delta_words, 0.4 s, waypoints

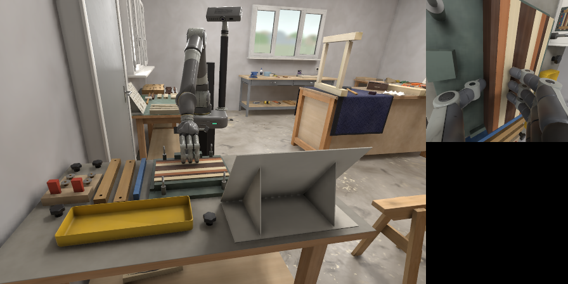R -96 455 912, 10 86 -50, 17 -51 -84, 45, tips 0 -36 176, 30 33 178, 0 33 178, -30 34 178. Base. Camera 1353, 1 37 93, 100 -3 0

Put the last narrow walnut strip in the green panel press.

R right 2 up 4 near 1 tipaway 2 close 2t500499501i500495500m500496500r500495500 B500500500
